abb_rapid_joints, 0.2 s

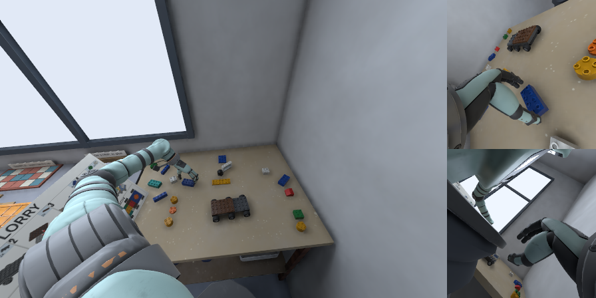R joints -33 33 -11 136 136 -58 -81, 197 -101 157, 29 82 -50, 17 47 87, 35, tips 13 16 104, 18 63 106, 4 64 105. L joints 2 70 -5 69 137 -87 -67, 347 541 37, 0 0 -100, -44 90 0, 73, tips 13 3 104, 20 -82 105, 5 -82 105. Torso joints 283. Base. Head 40 35. Camera 102 58 624, 58 53 -63, 64 -77 -5
T_ROB_R: MoveAbsJ [-32.8,32.8,-11.2,135.6,136.2,-58.1,-80.8], vmax, fine, tool0;
T_ROB_R: g_MoveTo 35.0;
T_ROB_R: Set_thumb [12.6,15.7,104.4];
T_ROB_R: Set_index [17.7,62.9,105.6];
T_ROB_R: Set_middle [3.7,63.6,105.1];
T_ROB_L: MoveAbsJ [2.0,70.1,-5.3,69.2,137.5,-87.3,-66.8], vmax, fine, tool0;
T_ROB_L: g_MoveTo 72.6;
T_ROB_L: Set_thumb [13.0,3.0,104.3];
T_ROB_L: Set_index [19.8,-82.0,105.1];
T_ROB_L: Set_middle [5.1,-82.3,105.4];
Set_torso [283.4];
Set_base [0.0,0.0,0.0];
Set_head [40.0,35.0];

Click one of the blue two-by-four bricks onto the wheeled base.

T_ROB_R: g_MoveTo 34.9;
T_ROB_R: Set_thumb [12.7,15.4,104.5];
T_ROB_R: Set_index [17.6,63.1,105.6];
T_ROB_L: MoveAbsJ [3.2,68.3,-6.2,67.2,136.2,-87.3,-68.1], vmax, fine, tool0;
T_ROB_L: g_MoveTo 73.0;
T_ROB_L: Set_thumb [13.1,3.1,104.3];
T_ROB_L: Set_index [19.7,-82.1,105.0];
T_ROB_L: Set_middle [5.1,-82.7,105.3];
